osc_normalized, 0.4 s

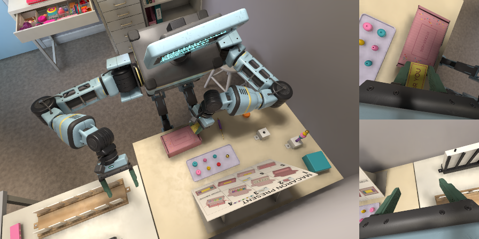R 531 -381 960, 74 2 -67, 1 -100 -2, 94. L 342 -9 843, 1 -39 -92, -98 -18 7, 42. Base. Camera 758 -186 1752, -47 12 -87, 35 94 -6

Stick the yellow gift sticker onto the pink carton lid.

[0.000, 0.000, 0.000, 0.000, 0.000, 0.000, -0.71, -0.297, -0.351, -0.031, -0.036, -0.101, -0.185, 0.26, 0.000, 0.000, 0.000]
